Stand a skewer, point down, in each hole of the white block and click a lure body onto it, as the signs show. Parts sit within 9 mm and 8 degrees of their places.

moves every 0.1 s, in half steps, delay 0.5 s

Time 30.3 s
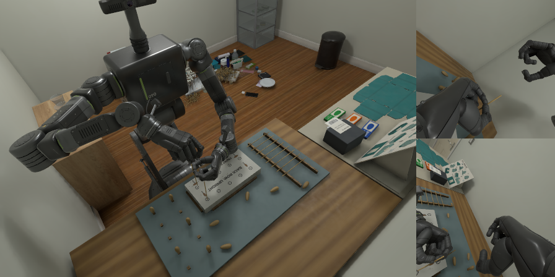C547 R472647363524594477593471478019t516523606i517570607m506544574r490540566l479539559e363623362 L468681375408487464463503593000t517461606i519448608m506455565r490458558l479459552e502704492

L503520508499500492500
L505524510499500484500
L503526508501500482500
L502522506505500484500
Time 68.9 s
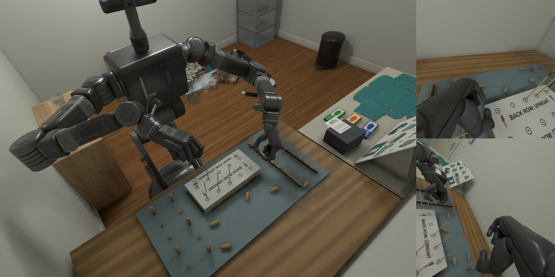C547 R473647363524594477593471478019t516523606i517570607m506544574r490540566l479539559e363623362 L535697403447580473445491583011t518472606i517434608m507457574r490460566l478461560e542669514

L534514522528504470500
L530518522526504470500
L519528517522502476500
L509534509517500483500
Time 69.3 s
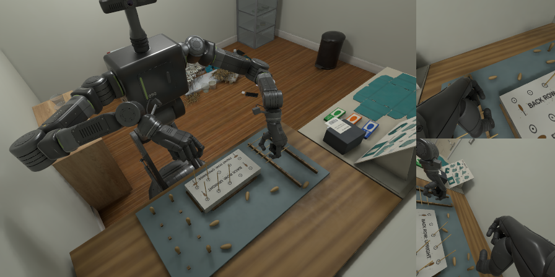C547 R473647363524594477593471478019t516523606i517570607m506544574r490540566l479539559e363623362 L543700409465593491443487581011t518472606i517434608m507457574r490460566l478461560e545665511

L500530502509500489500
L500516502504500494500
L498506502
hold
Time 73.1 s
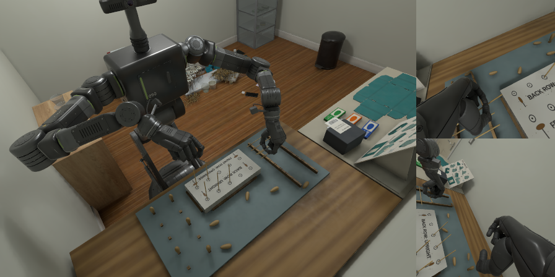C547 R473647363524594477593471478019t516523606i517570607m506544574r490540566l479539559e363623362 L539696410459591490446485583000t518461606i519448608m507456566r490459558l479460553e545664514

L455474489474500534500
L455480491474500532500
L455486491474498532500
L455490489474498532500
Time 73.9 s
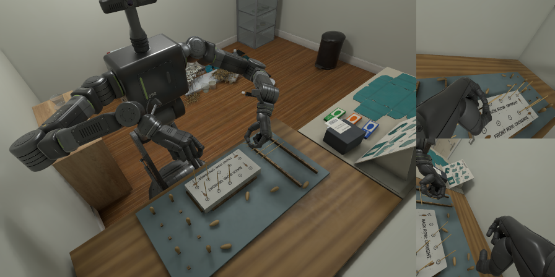C547 R473647363524594477593471478019t516523606i517570607m506544574r490540566l479539559e363623362 L520682405425556463451491587000t518461606i519448608m507455565r490458557l478459552e539672521

L453494487476500532500
L450498482476498530500
L448504474476498530500
L450508470480500526500
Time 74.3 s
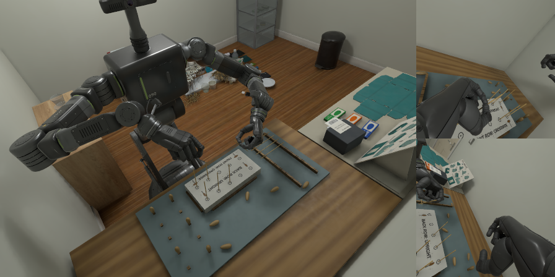C547 R472647363524594477593471478019t516523606i517570607m506544574r490540566l479539559e363623362 L510679403416530455452496588000t518461606i519448608m507455565r490458557l478459552e532682522

L454510471484500521500
L466508478489500515500
L479508486493500509500
L491504493496500504500
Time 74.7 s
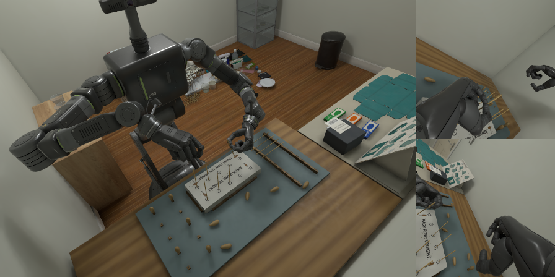C547 R472646363524594477593471478019t516523606i517570607m506544574r490540566l479539559e363623362 L501678399412504452452500588000t518461606i519448608m507455565r490458557l478459552e520695519

L498504498
L500502502
hold
hold
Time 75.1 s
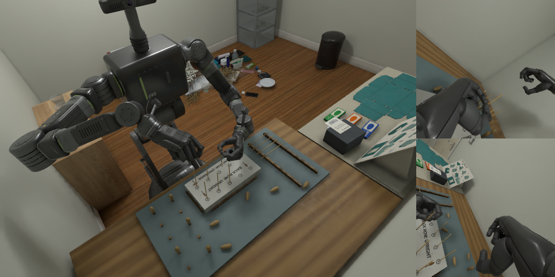C547 R472647363524594477593471478019t516523606i517570607m506544574r490540566l479539559e363623362 L492679394413487453452502588000t518461606i519448608m507455565r490458557l478459552e508703513

hold
L494506498
L492510495
L492512497t500496498m500500499r500499500
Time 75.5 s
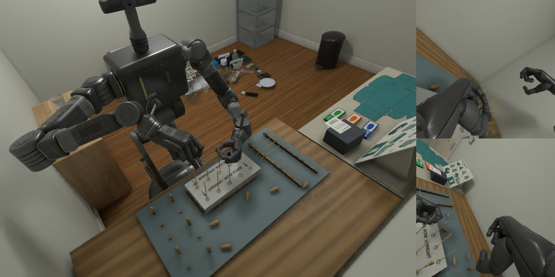C547 R472646363524594477593471478019t516523606i517570607m506544574r490540566l479539559e363623362 L492680393413485453452503588000t518461606i519448608m507455565r490458557l478459552e507703512

L498506500
L500506502
L500504502
L500508502
L500512502
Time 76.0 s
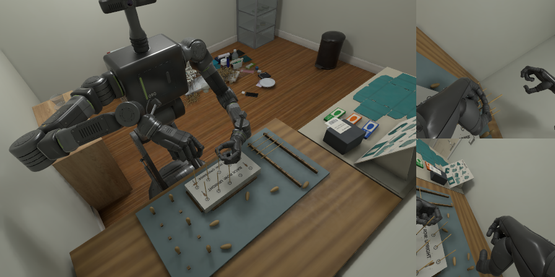C547 R472647363524594477593471478019t516523606i517570607m506544574r490540566l479539559e363623362 L491682392413485453452503588000t518461606i519448608m507455565r490458557l478459552e505704511

L498520504498500498500
L498524506495500492500
L498526504503500484500e513496507
L500522502510500477500
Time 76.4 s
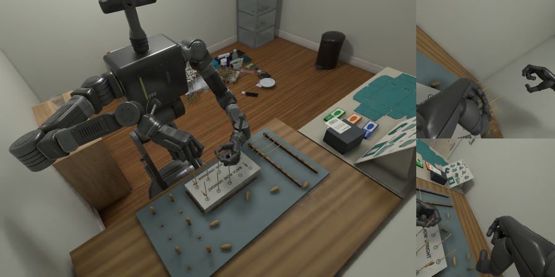C547 R472647363524594477593471478019t516523606i517570607m506544574r490540566l479539559e363623362 L491683392413486453452503588000t518461606i519448608m507456564r490458557l478459552e504705512

L502512502509500481500
L502504504503500492500
L500500502
hold
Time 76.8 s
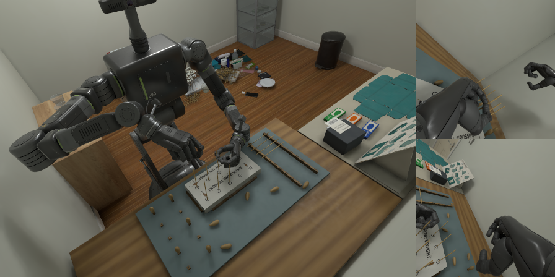C547 R472647363524594477593471478019t516523606i517570607m506544574r490540566l479539559e363623362 L490688393413488453452506587000t518461606i519448608m507456564r490458557l478459552e503705512

hold
hold
hold
L502498502
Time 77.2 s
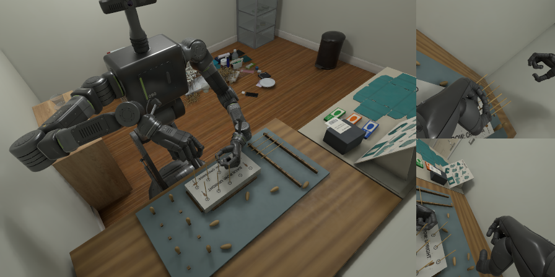C547 R472646363524594477593471478019t516523606i517570607m506544574r490540566l479539559e363623362 L490691393412499452452506588000t518461606i519448608m507456564r490458557l478459552e507703513

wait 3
L502500502t500498498i500501499
Lt500500499i500501500
L504498504t500501500i500499500
L509496507t500502500i500498500
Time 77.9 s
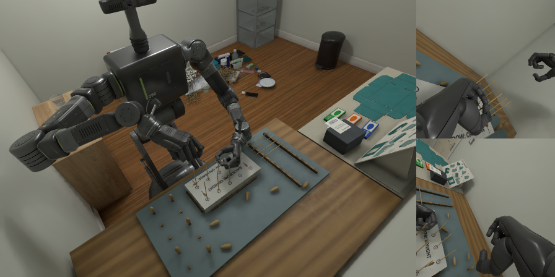C547 R472647363524594477593471478019t516523606i517570607m506544574r490540566l479539559e363623362 L490691393412499452452506588000t518461606i519448608m507456564r490458557l478459552e507703513

L528490520506500494500t500502500i500497500
L547486533511500487500t500506500i499493500m500501503r500500502l500500502
L561486538516500479500t500510501i499488500m500500506r500502503l501502503
L563492537522500474500i499490500m500501507r500502504l501503503
L557498532524500470500t500504500i499494500m500500506r500501502l501502503
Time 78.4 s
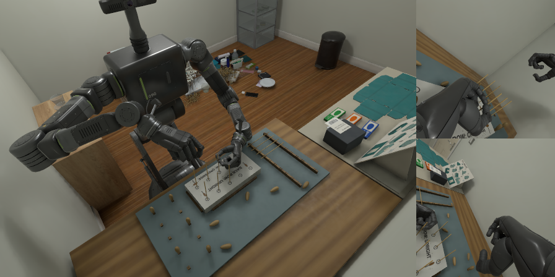C547 R472647363524594477593471478019t516523606i517570607m506544574r490540566l479539559e363623362 L491690393412499452452506588000t518462606i519447608m507456564r490458557l478459552e508703513

L548504525526500468500m500500504r500500502l500501503
L544508521526500468500r500500502
L544508519526500468500r500500502
L542508519526500468500r500500502l501500501
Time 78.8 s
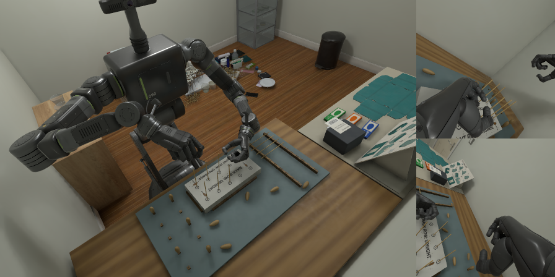C547 R472646363524594477593471478019t516523606i517570607m506544574r490540566l479539559e363623362 L502689400413515453453503588010t518471607i518436608m507456570r490459561l479461555e520694520

L544506519526500466500m500500501r500500502l501499501
L544508521526500468500r500500502
L542510521528500468500l500499501
L540508519528500468500r500500501
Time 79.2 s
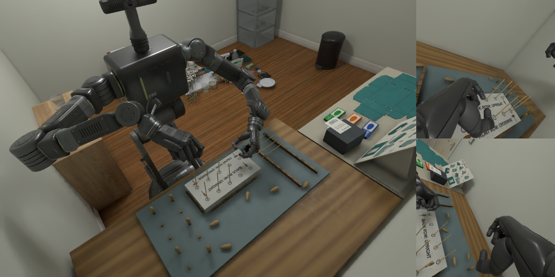C547 R472647363524594477593471478019t516523606i517570607m506544574r490540566l479539559e363623362 L512692405419542458453497588011t518471606i517434608m507456573r490460563l478462558e532683524

L541508517526500466500
L541508517526500468500
L542510519526498468500
L540510519526500468500
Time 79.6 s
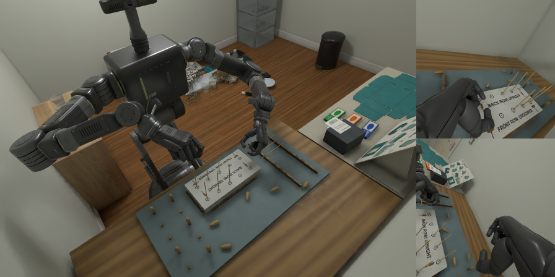C547 R472647363524594477593471478019t516523606i517570607m506544574r490540566l479539559e363623362 L522695409432566468451492587011t518471606i517434608m507456574r490460565l479461559e538674524

L539510517526500468500
L539510517528500468500
L539512517526500466500
L537514517526500466500
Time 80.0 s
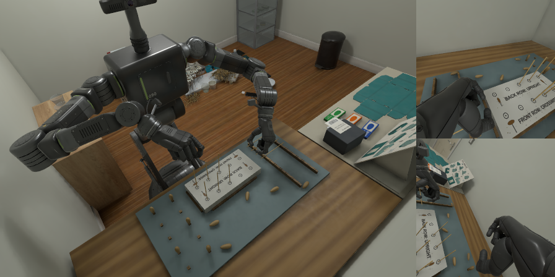C547 R472647363524594477593471478019t516523606i517570607m506544574r490540566l479539559e363623362 L531698413449584481448488585011t518471606i517434608m507456574r490460566l479461559e542669521

L535518515526500468500
L523528510520500474500
L510536505515500483500
L502530504509500489500
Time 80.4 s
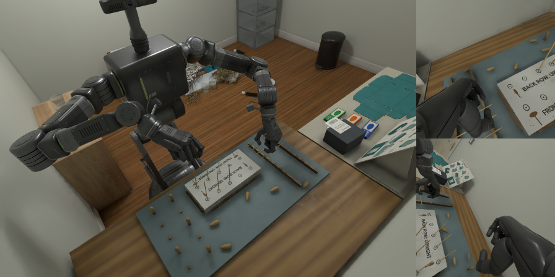C547 R473647363524594477593471478019t516523606i517570607m506544574r490540566l479539559e363623362 L540701417469595498445484582011t518471606i517434608m507456574r490460566l479461559e544665516

L500516502506500494500
hold
L498500500
hold
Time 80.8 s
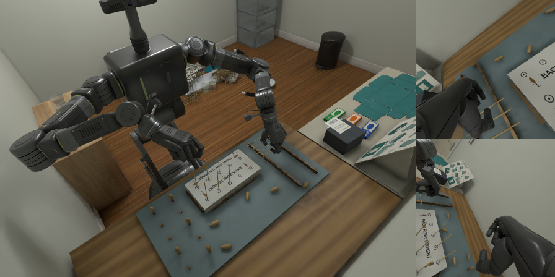C547 R473647363524594477593471478019t516523606i517570607m506544574r490540566l479539559e363623362 L546707420487598512442483580011t518471606i517434608m507456574r490460566l479461559e544666512

hold
hold
hold
hold
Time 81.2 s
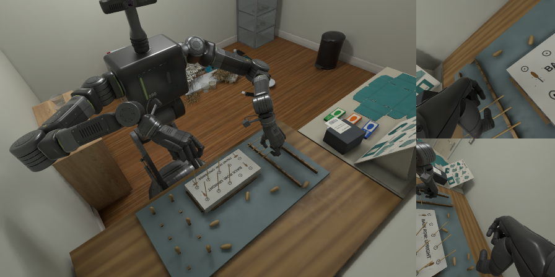C547 R473647363524594477593471478019t516523606i517570607m506544574r490540566l479539559e363623362 L547709420490598514442482579011t518471606i517434608m507456574r490460566l479461559e544666511

L496496502
hold
L498498502
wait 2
L498514500t500495500i501505500
L498528500
L496532500i501505500e496506502
L498524500i500503500
L498514500
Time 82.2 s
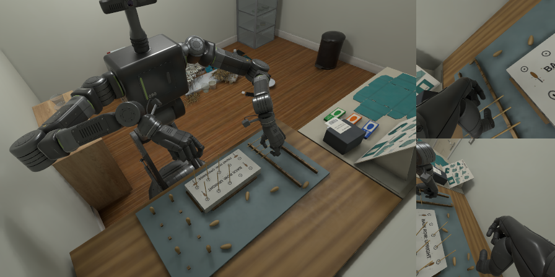C547 R473647363524594477593471478019t516523606i517570607m506544574r490540566l479539559e363623362 L546709420490598514442482579011t518471606i517434608m507456574r490460566l479461559e544666511

L498506502t500499500
Lt500500499i500503499m500500499r500500499
Lt499500500i500501500m499500500r500501500
Lt500500499i500501499r500501500
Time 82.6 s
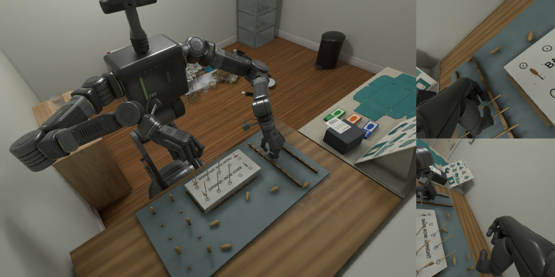C547 R473646363524594477593471478019t516523606i517570607m506544574r490540566l479539559e363623362 L546715419490598514442482579003t518466606i518440608m507456574r490460566l479461559e543668511

Lt500496500i501505500r500500501
hold
Lt500496501
Li500504500
Lt500498500i499500500
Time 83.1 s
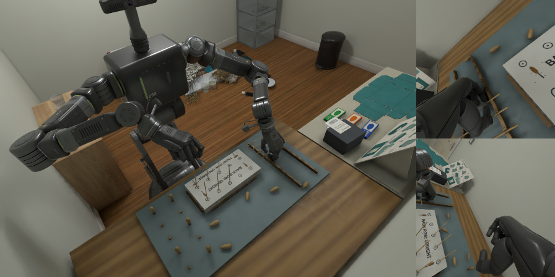C547 R473647363524594477593471478019t516523606i517570607m506544574r490540566l479539559e363623362 L546716420489598514442482579002t517466606i518442608m506456574r490460566l479461559e543668511

Lt500501499i500501499
Lt500498498i501503498m500500499r500500498l500500499
Li501504498m500500497r500500497l500500497
L498496502t500497499r500500497l501500497
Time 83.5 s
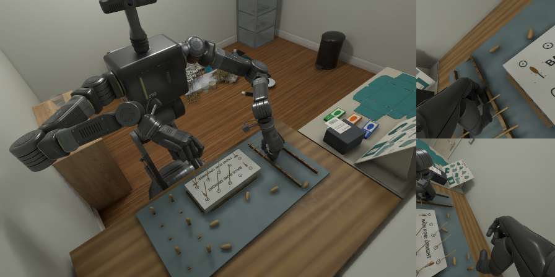C547 R473647363524594477593471478019t516523606i517570607m506544574r490540566l479539559e363623362 L546716420490598514442482579000t518462607i519447608m506456574r490460566l479461559e543668511

L498492502i500504498m500500497r500500497
L498486502m500500497r500500497l501499498
L498482502m500500497r500500497l500500498
L498472500496498504500t501498499m500500497r500500497l500500498
L496460496489498511500m500500497l500500498
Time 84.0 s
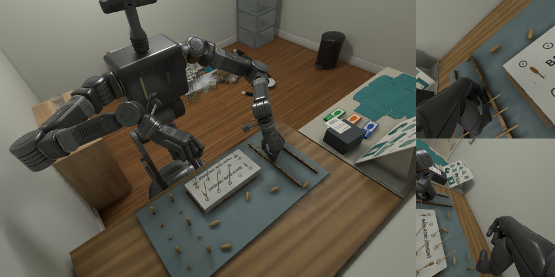C547 R473647363524594477593471478019t516523606i517570607m506544574r490540566l479539559e363623362 L546716420490598514442482579000t518461605i519448608m506456572r490460564l479461558e543668511

L491450493481498519500m500500497r500499498l500499498
L485448487476498526500
L481448483474498528500
L479448482472496530500m500499499r500499499l500499499
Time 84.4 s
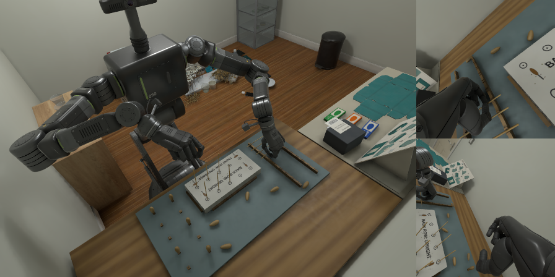C547 R472647363524594477593471478019t516523606i517570607m506544574r490540566l479539559e363623362 L546713420489598514442482579000t517460605i519448608m506456569r490460561l479460555e544667511

L478448480472496530500
L480450479472498530500
L481452481472498530500
L481454481472498530500
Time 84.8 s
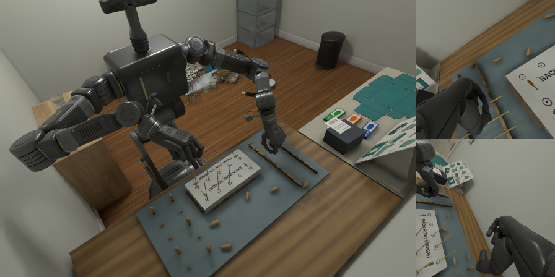C547 R473647363524594477593471478019t516523606i517570607m506544574r490540566l479539559e363623362 L544704417475597501443485580000t518461605i519448607m506456565r490459559l479459553e544665515

L481458481472496530500
L478464480472496530500
L478470480474498530500
L479476482474498530500
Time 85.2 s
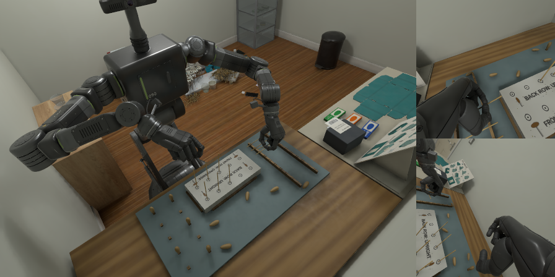C547 R473647363524594477593471478019t516523606i517570607m506544574r490540566l479539559e363623362 L539694412456588482444488582000t518461605i519448607m506455564r490459558l478459552e544666518

L479480482472498530500
L479486482472496530500e480532505
L478490480472496530500e476536502
L478492480472496530500
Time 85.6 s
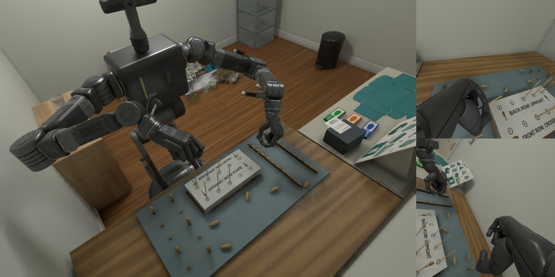C547 R473647363524594477593471478019t516523606i517570607m506544574r490540566l479539559e363623362 L534685407439572466444492583000t518461605i519448607m506455564r490459558l478459552e542669520

L476492480472498530500
L476492480472498530500
L476492478472498530500
L474494478472496530500
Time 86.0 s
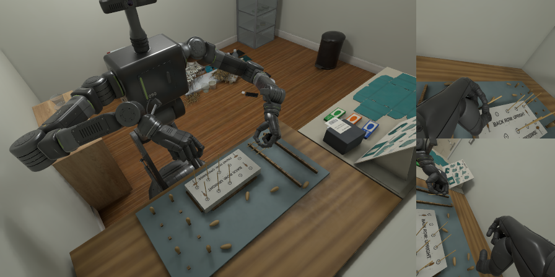C547 R473647363524594477593471478019t516523606i517570607m506544574r490540566l479539559e363623362 L530681403427550453444496583000t518461605i519448607m506455564r490459558l478459552e538675521

L470498474474496528500
L462504469474496528500
L457508467478498524500
L456510471481498519500
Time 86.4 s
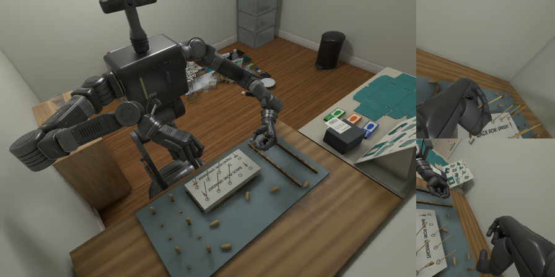C547 R473647363524594477593471478019t516523606i517570607m506544574r490540566l479539559e363623362 L525679398420524445443500582000t518461605i519448607m506455564r490459558l478459552e530686518

L466508478487498513500
L477506486493500509500
L491502493496500504500
L496504498
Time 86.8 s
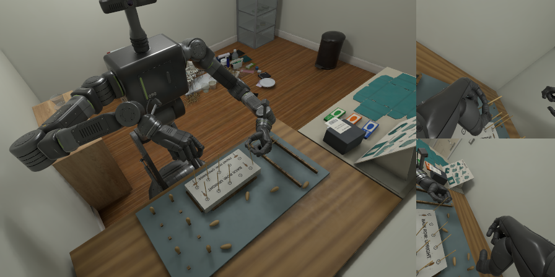C547 R472647363524594477593471478019t516523606i517570607m506544574r490540566l479539559e363623362 L519678392420497441441503580000t518461605i519448607m506455564r490459558l478459552e516698511

hold
hold
L500498502
hold
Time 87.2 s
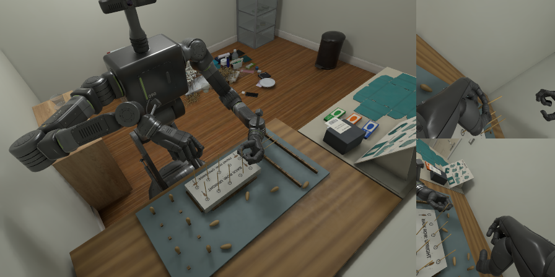C547 R472647363524594477593471478019t516523606i517570607m506544574r490540566l479539559e363623362 L513680388421486441440504580000t518461606i519448607m506455564r490459558l478459552e509702507

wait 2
L493502509
L485504513
L487506511
L494504506
L500504502
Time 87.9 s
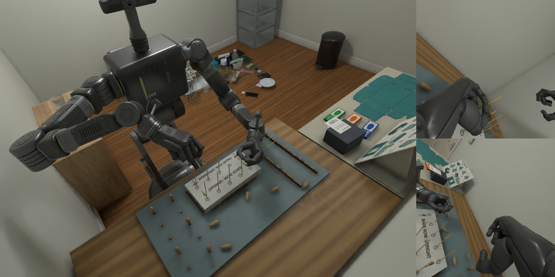C547 R472647363524594477593471478019t516523606i517570607m506544574r490540566l479539559e363623362 L513680387421485441440504580000t518461606i519448607m506455564r490459558l478459552e508703507

L500506502
L500510500
L500514500
L504520496506500504500
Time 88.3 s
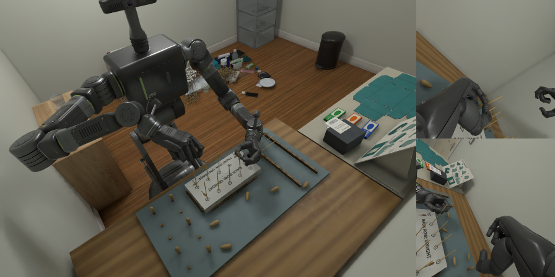C547 R472647363524594477593471478019t516523606i517570607m506544574r490540566l479539559e363623362 L511681389421485441440504580000t518461606i519448607m506455564r490459558l478459552e507704509

L505524492513500507500
L505526492514500501500
L502522498513500491500
L500512502
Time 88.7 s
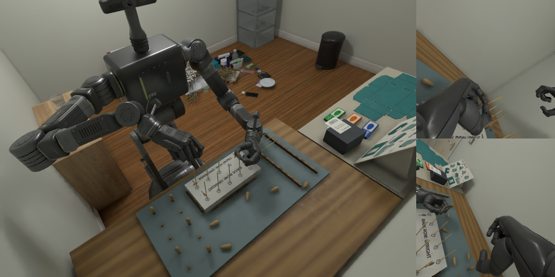C547 R472647363524594477593471478019t516523606i517570607m506544574r490540566l479539559e363623362 L511683389421485441440504580000t518461606i519448607m506455564r490459558l478459552e506704508

hold
hold
hold
L500498502t500498499i501503499r500499500
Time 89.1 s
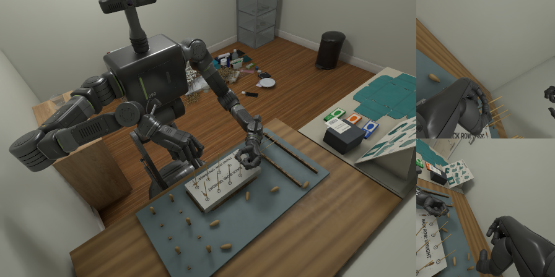C547 R472647363524594477593471478019t516523606i517570607m506544574r490540566l479539559e363623362 L512689387421489440440497580000t518461605i519448607m506455564r490459558l478459552e508703508

Lt500499500i500501500
L502498504t500501500i500499500r500501500
L507498508502500498500i500498500r500501500
L524492520506500494500t500503500i500497500e532482520
L543484533509502487500t500504500i499494500m500500502r500500501l500501501e551468534
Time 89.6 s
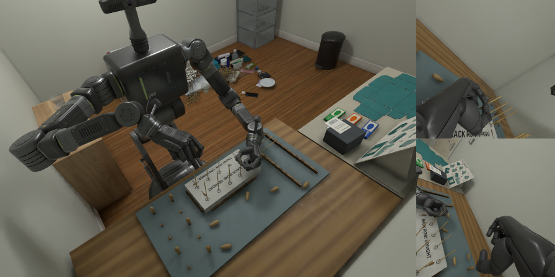C547 R472647363524594477593471478019t516523606i517570607m506544574r490540566l479539559e363623362 L512690387421492440440497580000t518461605i519448608m506455564r490459558l478459552e509702509

L551484542515502481500t499510501i498489500m500501505r500502503l501502503
L547490545520504476500t499509502i498489500m500501507r500501506
L535498540524504472500t500506501i499493500l500501505
L524504532526504470500t500502500m500501504
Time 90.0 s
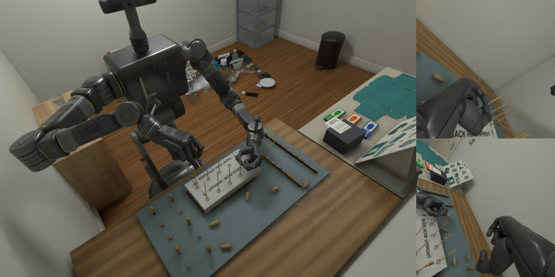C547 R472647363524594477593471478019t516523606i517570607m506544574r490540566l479539559e363623362 L513690388421494440440497580000t518461606i519447608m506455564r491459558l478459552e512701511

L516508529526504470500m500500502r500500502l500500503
L516506529526504470500m500500502r500500502
L516506529526506470500l501500501
L516508527526506470500l500500501
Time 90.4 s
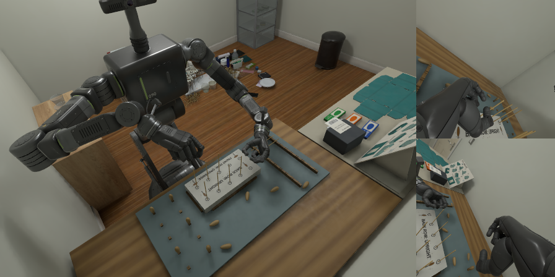C547 R473646363524594477593471478019t516523606i517570607m506544574r490540566l479539559e363623362 L522688396420512441441496580010t517471607i518436608m506456570r491460562l479461555e524691519

L516508527526504470500
L516508527526504470500
L516506527526504470500
L516508527526504470500
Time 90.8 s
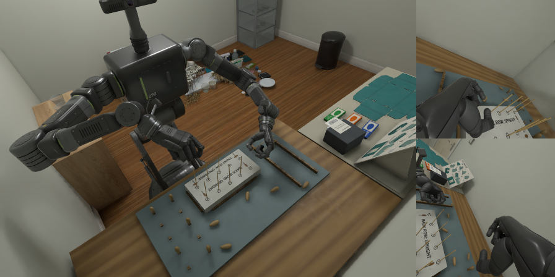C547 R472647363524594477593471478019t516523606i517570607m506544574r490540566l479539559e363623362 L526691402424538448442494581011t517472607i517434608m506457573r491460565l479461558e533680524

L514508527526504470500
L514508525526504472500
L514508525526506470500
L514510525526506470500
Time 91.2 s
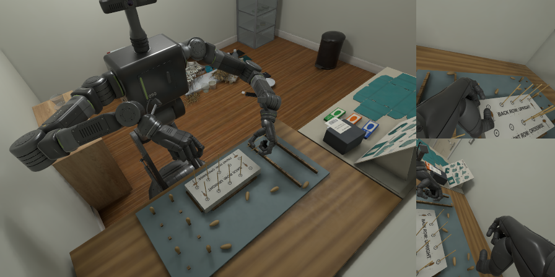C547 R472647363524594477593471478019t516523606i517570607m506544574r490540566l479539559e363623362 L530694408433562459443491581011t517472607i517434608m506457574r491460566l478461559e539672525

L512510527526504470500
L514510527526504470500
L514510527526504470500
L514512525526504470500
